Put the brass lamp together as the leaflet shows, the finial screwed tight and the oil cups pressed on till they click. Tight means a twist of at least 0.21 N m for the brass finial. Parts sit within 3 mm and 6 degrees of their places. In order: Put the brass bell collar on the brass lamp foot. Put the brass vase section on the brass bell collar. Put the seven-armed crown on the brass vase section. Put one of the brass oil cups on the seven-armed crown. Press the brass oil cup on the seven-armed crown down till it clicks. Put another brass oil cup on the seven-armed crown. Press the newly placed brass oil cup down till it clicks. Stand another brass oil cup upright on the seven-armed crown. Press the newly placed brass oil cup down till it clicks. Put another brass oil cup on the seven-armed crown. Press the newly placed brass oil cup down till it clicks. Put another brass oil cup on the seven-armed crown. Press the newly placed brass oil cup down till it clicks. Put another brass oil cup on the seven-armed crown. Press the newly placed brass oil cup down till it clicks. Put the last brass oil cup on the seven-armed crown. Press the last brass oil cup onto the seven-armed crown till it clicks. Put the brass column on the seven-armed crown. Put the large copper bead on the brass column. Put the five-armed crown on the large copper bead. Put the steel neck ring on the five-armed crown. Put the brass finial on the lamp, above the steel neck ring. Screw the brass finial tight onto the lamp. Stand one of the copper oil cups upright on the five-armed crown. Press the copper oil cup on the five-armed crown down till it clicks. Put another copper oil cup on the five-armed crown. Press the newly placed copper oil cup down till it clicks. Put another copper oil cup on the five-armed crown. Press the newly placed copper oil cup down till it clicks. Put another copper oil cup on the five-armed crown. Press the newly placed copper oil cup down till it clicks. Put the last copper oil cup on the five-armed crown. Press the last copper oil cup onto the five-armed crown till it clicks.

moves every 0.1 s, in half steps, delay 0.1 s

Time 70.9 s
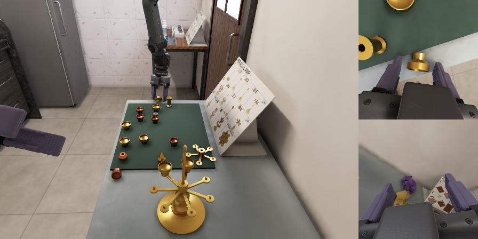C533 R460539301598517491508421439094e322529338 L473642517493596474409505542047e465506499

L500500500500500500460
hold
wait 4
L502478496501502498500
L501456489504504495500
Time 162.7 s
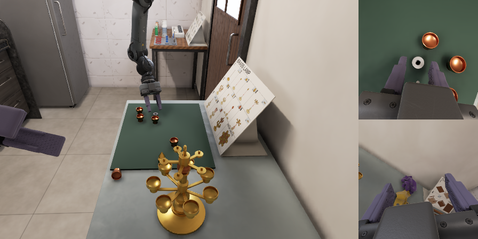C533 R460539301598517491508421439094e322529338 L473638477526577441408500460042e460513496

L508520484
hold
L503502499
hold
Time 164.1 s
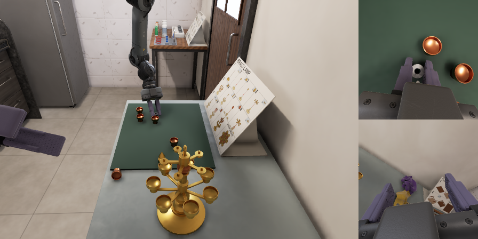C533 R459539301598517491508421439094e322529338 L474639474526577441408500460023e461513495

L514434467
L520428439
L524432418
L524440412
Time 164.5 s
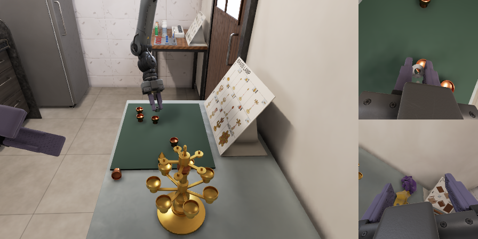C533 R460539301598517491508421439094e322528338 L478622460526577442408500460023e474497500

L527446406
L529450407
L529454407
L528454405
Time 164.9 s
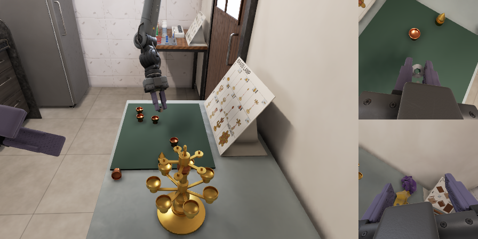C533 R460539301598517491508421439094e322528338 L484613442526577442408500460023e479488502

L528454405
L528454405
L526456404
L524456403
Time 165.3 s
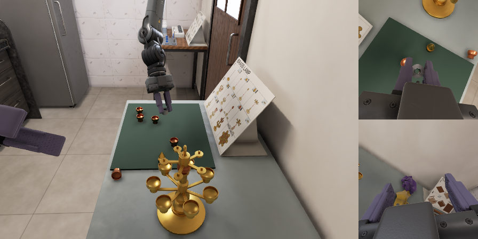C533 R460539301598517491508421439094e322528338 L490603420526577442408500460023e482485500

L524456403e524506478
L523456405e526510473
L524456403
L522456402
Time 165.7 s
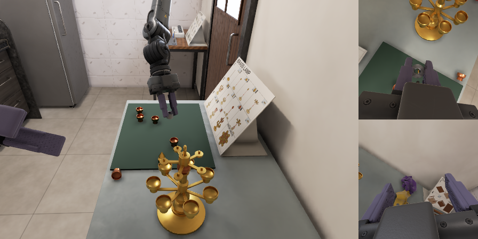C533 R460539301598517491508421439094e322528338 L495593398526577441408500460023e487488495

L521456404
L521456404
L521456401
L521456401
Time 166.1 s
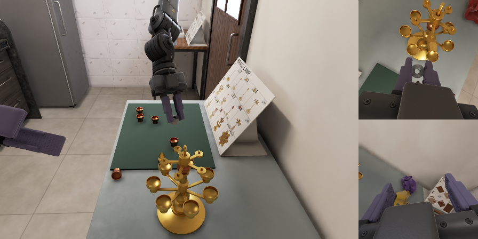C533 R460539301598517491508421439094e322528338 L499583376526577441408500460023e494493485

L521458404e539518432
L521460406e540514426
L519462414
L516470425
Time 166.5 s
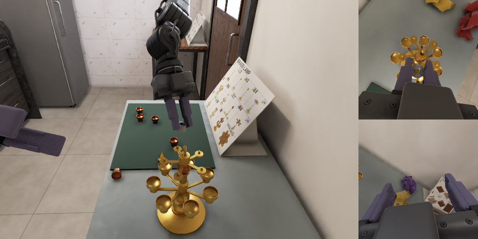C533 R460538301598517491508421439094e322528338 L504574355526577441408500460023e502496470

L511484450
L505494471
L501498489
hold
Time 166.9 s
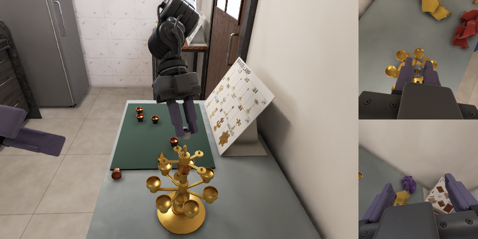C533 R460539301598517491508421439094e322528338 L505572348525577441408500460023e504498463

hold
hold
L500518500
L502536501
L500536500
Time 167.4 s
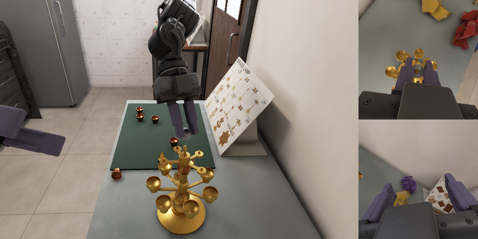C533 R460539301598517491508421439094e322528338 L505575348526577442408500460023e503500462

L500528500
L500520500
L499514502
hold
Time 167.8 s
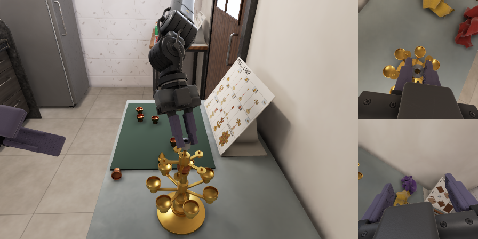C533 R460538301598517491508421439094e322528338 L505580348525577441408500460023e502502462

hold
hold
hold
L500514500
L500528500e498508490
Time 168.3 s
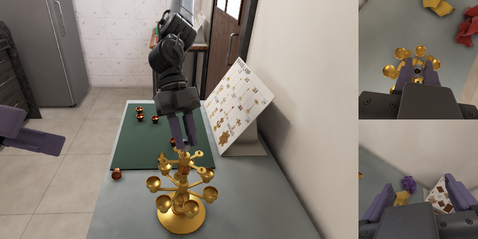C533 R460538301598517491508421439094e322528338 L505582348525577441408500460023e501502461

L500528500e500506491
L501518498501500498511
L500510500
hold
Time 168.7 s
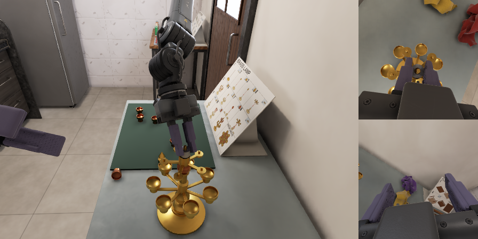C533 R460539301598517491508421439094e322529338 L505586348526577442408501460023e501504460

hold
hold
hold
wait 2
L492490516
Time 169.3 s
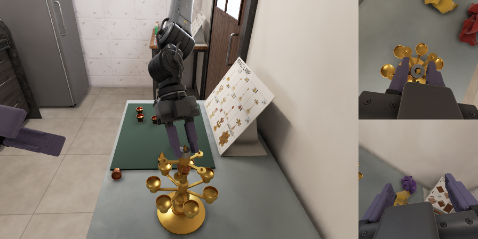C533 R460538301598517491508421439094e322529338 L505587348526577442408501460034e501504460

L485484531
L485492537505500503500
L485508537511500505512
L479528548518500509500
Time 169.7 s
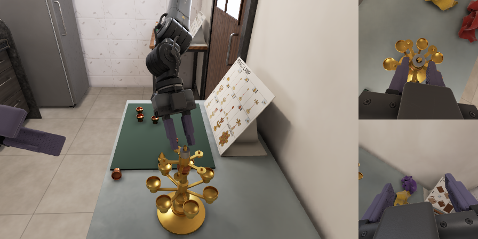C533 R460539301598517491508421439094e322529338 L503585354525579444408501460034e501501465

L472548569525500512500
L469556578529500514500
L468560580531500515500e500500500
L468562580529500514500e499502497
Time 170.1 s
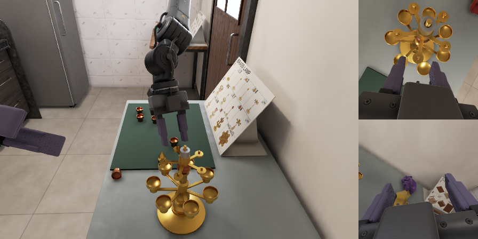C533 R460539301598517491508421439094e322529338 L497596370518590460408500460046e500501467

L468562580528500511500e496508500
L468564580526500510500e492514498
L469566578525500512500e491516496
L474568574525500512500e492520489
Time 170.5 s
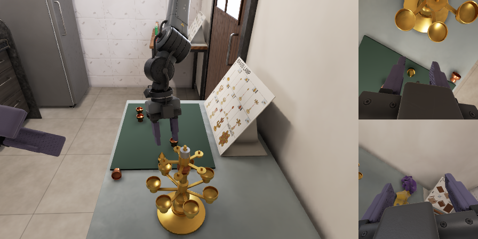C533 R460539301598517491508421439094e322529338 L490610388509598480408500460046e498504467

L477568567523500511500e490524484
L482564556520500509500e491524482
L490556540515500505500e492522479
L496540522512500503500
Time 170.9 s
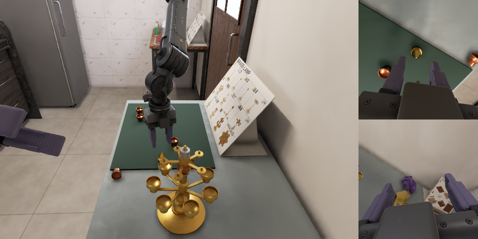C533 R460539301598517491508421439094e322529338 L485624401502600496408500460046e496509463

L497524510
L501510503502500501500
hold
hold
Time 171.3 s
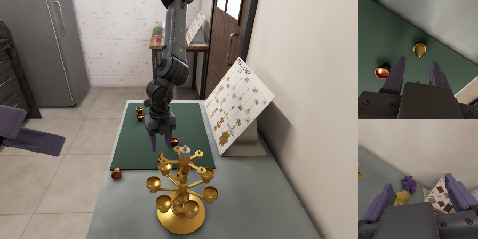C533 R460538301598517491508421439094e322529338 L485629404500600500408500460046e496511461

hold
L503520493
L505542485
L502552481
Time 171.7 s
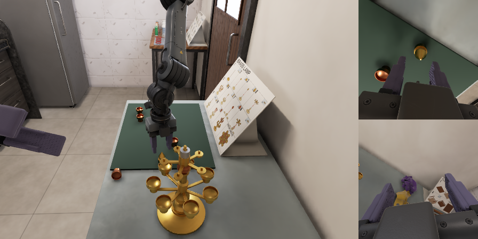C533 R460539301598517491508421439094e322529338 L486634402500600500408500460046e495513458

L503552488
L503538495
L501522498
L500510500
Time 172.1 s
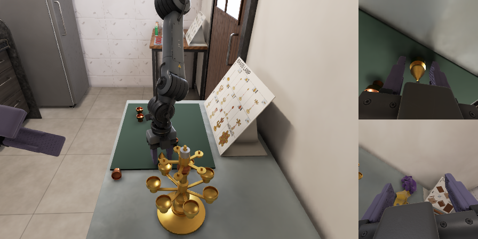C533 R460538301598517491508421439094e322529338 L486642400500600500408500460046e492518453

hold
hold
L502500501500500500471
hold
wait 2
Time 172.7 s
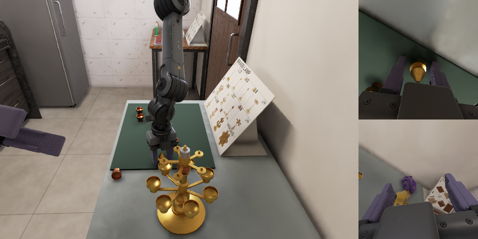C533 R460539301598517491508421439094e322529338 L486643400500600500408500460037e492518453

hold
hold
hold
hold
L499484497
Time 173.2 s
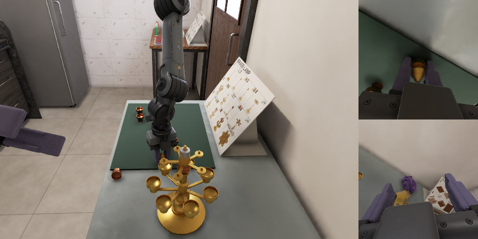C533 R460538301598517491508421439094e322529338 L486643400500600500408500460027e492518453

L502466492
L507444481e522476506
L509426471e526470501
L513416464e525470499
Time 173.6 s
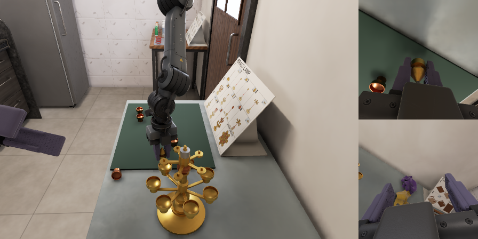C533 R460538301598517491508421439094e322528338 L488629395501600500408501460027e496513455

L513412460e524472492
L516412452e525476481
L519414447e525478472
L520416445e524478463
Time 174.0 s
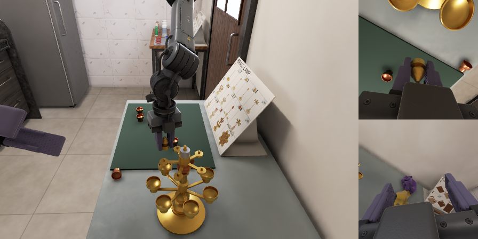C533 R460538301598517491508421439094e322529338 L491609385500600500408500460027e501507452

L521418441
L523422438
L524424436e533456436
L525426434e542432427
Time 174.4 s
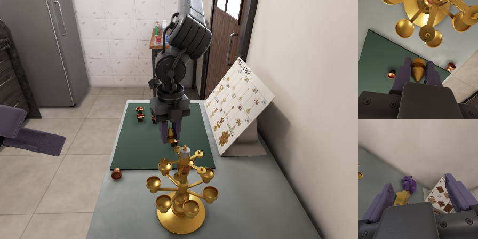C533 R460539301598517491508421439094e322529338 L495594373500600500408500460027e507500441

L527424433e538422425
L527426435e531416426
L526430437e523414429
L523438442e514422438
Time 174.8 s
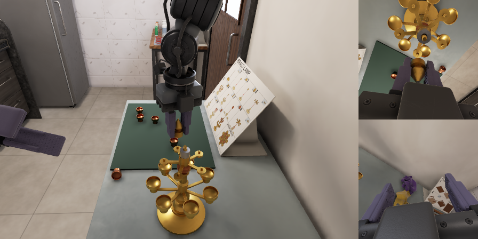C533 R460538301598517491508421439094e322528338 L501578358500600500408500460027e514482425

L519448451e505444452
L513468468e500474471
L509486482e499490484
L503496493
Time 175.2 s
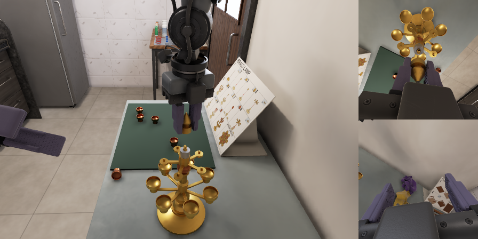C533 R460539301598517491508421439094e322529338 L504570351500600500408500460027e515474417

hold
hold
L500526500
L500552500
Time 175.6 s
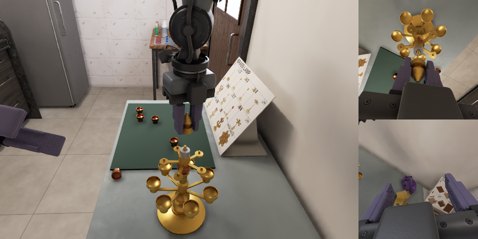C533 R460538301598517491508421439094e322528338 L504572350500600500408500460027e514475417

L497554501
L500540500
L503526499
L500518500
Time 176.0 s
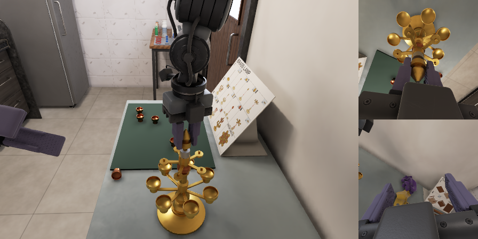C533 R460538301598517491508421439094e322528338 L504582350500600500408500460027e513481415

L500510500
hold
hold
L500502500500542500500
L500502500500584500500e503474484
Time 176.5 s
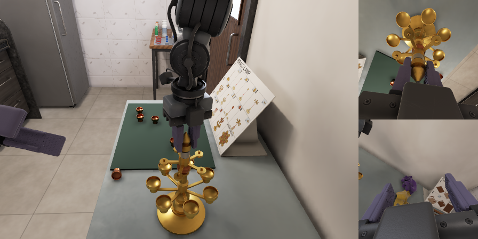C533 R460539301598517491508421439094e322528338 L504583350500600500404500472027e513481415

L500502500500598500500
L500502500500600500500
L500502500502602501500
L500502500502600501500e500472482
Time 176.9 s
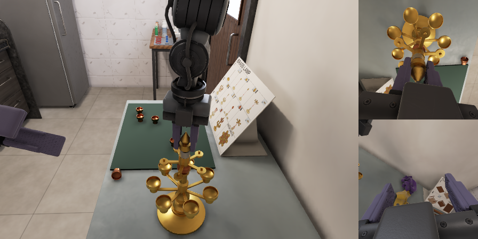C533 R460539301598517491508421439094e322528338 L504583350500600500407500538027e513474412

L500502500500600500500
L500502500500600500500e498470477
L501502498500600500500
L501502498500600500500e498488490
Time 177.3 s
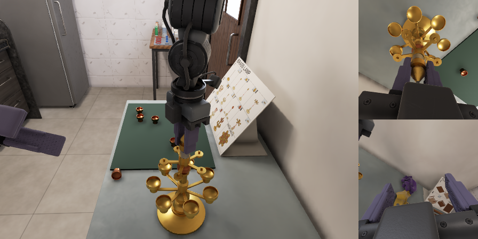C533 R460538301598517491508421439094e322528338 L504583350500600500460500592027e513468408

L501502498500600500500
L501502498500602500500e499498497
L501502498500602500500e500506500
L501502498500600500500e500502500
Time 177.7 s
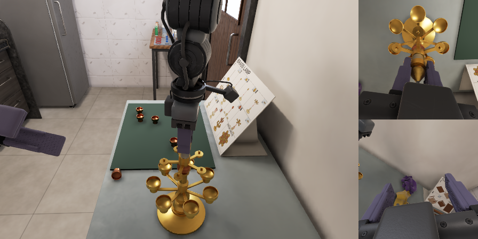C533 R460539301598517491508421439094e322528338 L504583350500600500536500593027e513467408

L501502498502600501500e498504495
L501502498502600501500e498500499
L501502498500600500500e499500497
L501502498500600500500e499502497
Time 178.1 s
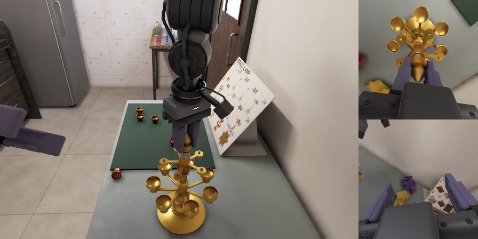C533 R460538301598517491508421439094e322528338 L504583350500600501591500542027e513467407

L501502498500600500500e499500497
L501502498500600500500e500504500
L501502498500600500500
L501502498500600500500e499500497
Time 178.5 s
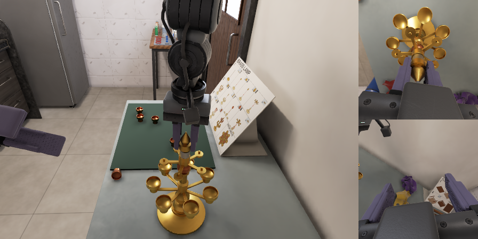C533 R460539301598517491508421439094e322529338 L504583350500600501594500467027e513466407

L501502498500600500500e501510507
L501502498499600502500
L499500497499600502500
L499500497500594500500
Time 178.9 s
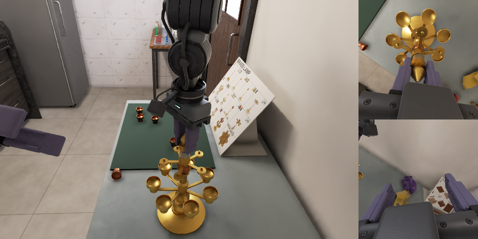C533 R460539301598517491508421439094e322529338 L504583350500600500545500411027e512465406

L501500498500558500500
hold
L500500500500502500500
hold
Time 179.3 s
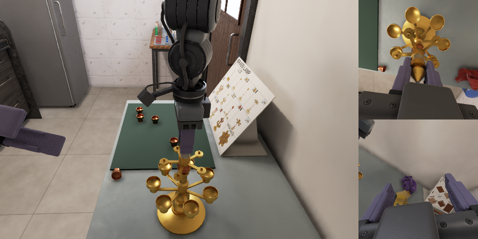C533 R460538301598517491508421439094e322529338 L504583350500600500511500401027e512462404

L500502500500500500511
hold
hold
hold
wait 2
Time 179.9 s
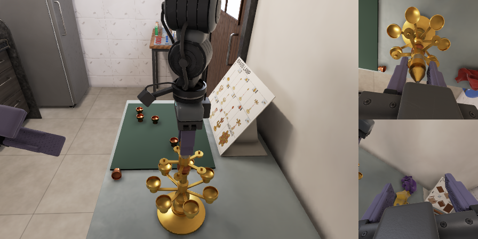C533 R460539301598517491508421439094e322529338 L504583350500600500511500401038e512463404

L500500500500492500500
L500500500500456500500
L500500500500416500500
L500500500500396500500
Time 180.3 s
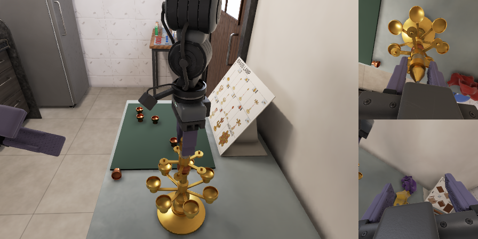C533 R460538301598517491508421439094e322529338 L504583350500600500544500410038e513466406

L500500500500394500500
L500500500500394500500
L500500500500394500500
L500500500500396500500
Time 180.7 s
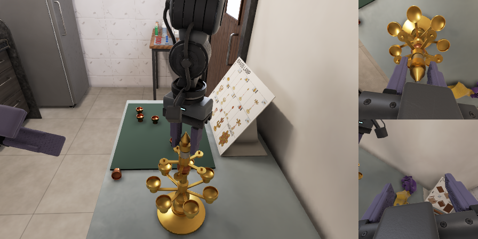C533 R460538301598517491508421439094e322529338 L504583350500600500596500471038e513473411

L500500500500396500500
L500502500501394498500
L500502500501394498500
L498500499500394500500
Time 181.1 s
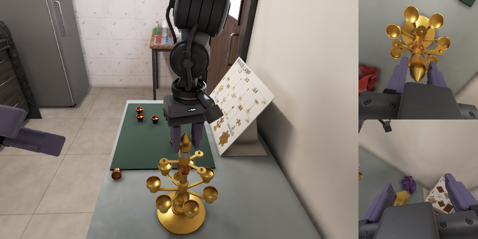C533 R460538301598517491508421439094e322529338 L504583350500600500587499549038e513480414

L500500500500394500500
L500500500500396500500
L500500500500396500500
L500500500500394500500e496514505
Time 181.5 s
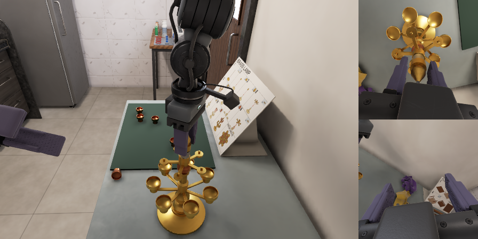C533 R460538301598517491508421439094e322529338 L504583350500600500524500597038e511486417

L500500500500394500500e500500500
L500500500500396500500e501500498
L500500500501396498500e501498498
L500500500501394498500e499500497
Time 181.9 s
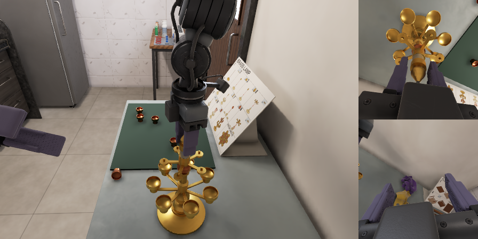C533 R460539301598517491508421439094e322529338 L504583350500600500446500584038e511486417

L500500500500394500500e500498500
L500500500500394500500e499502502
L500500500500394500500e500500500
L498502499500394500500e500500500
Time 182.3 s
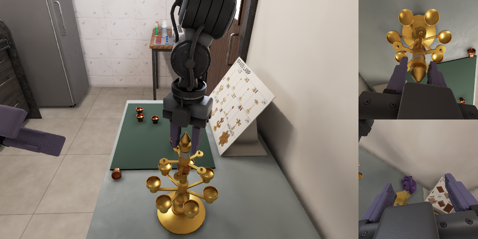C533 R460538301598517491508421439094e322528338 L504583350500600500402500517038e511486417

L500500500500396500500e501498503
L500500500500396500500e499502502
L500500500500394500500e500498500
L500500500500394500500
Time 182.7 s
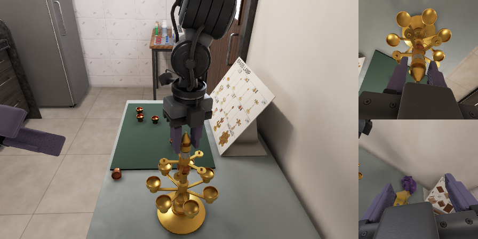C533 R460538301598517491508421439094e322528338 L504583350500600500420500440038e511486417

L500500500500402500500
L499500502500440500500
L500500500500480500500
hold
